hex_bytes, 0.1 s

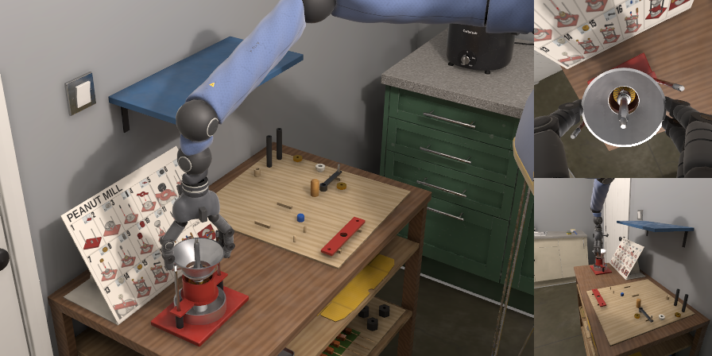R -177 1148 1598, -3 100 0, 89 2 46, 116, tips 0 -71 177, 15 68 178, -15 67 178. Base. Camera 2129, -1 51 86, 100 1 0

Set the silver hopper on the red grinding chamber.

806802810800800800560800800800800800800800800800800800800
